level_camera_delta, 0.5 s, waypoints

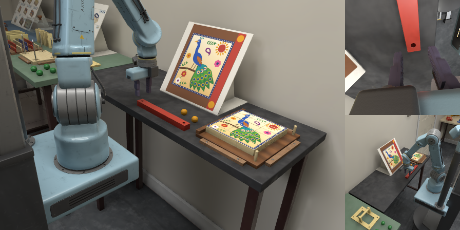R -73 383 965, 2 100 -1, -73 0 -69, 38. Base. Camera 443, 2 45 90, 100 -4 0

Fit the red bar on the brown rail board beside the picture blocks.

R494546503500500501500 B500500500
